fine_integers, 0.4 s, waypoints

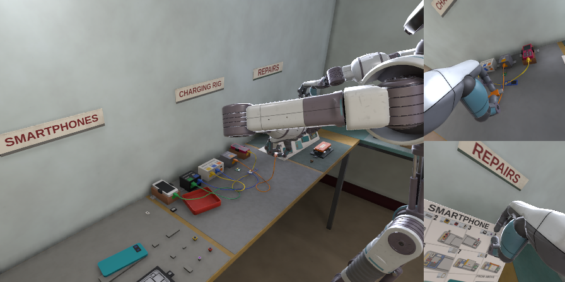R 719 -445 282, 26 0 -96, 95 -17 26, 4, tips 24 41 133, 27 76 136, 9 54 93. L 534 26 133, 9 4 -100, -78 -61 -9, 3, tips 24 -41 133, 27 -73 136, 9 -56 79. Base. Camera -235 1059 825, 70 -57 -44, -63 -78 0
71904,-44464,28225,22566,19044,2974,389,2433,4051,13317,2655,7576,13559,877,5385,9292,53402,2606,13302,-27600,13454,-952,277,2406,-4119,13309,2667,-7291,13620,867,-5583,7893,0,0,0

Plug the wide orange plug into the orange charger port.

71916,-44464,28239,22566,19041,2976,493,2440,4027,13359,2655,7564,13561,876,5390,9308,58361,10679,12598,-29739,6542,-791,0,2529,-5185,12876,2876,-6187,13069,869,-5593,7895,16,0,-1
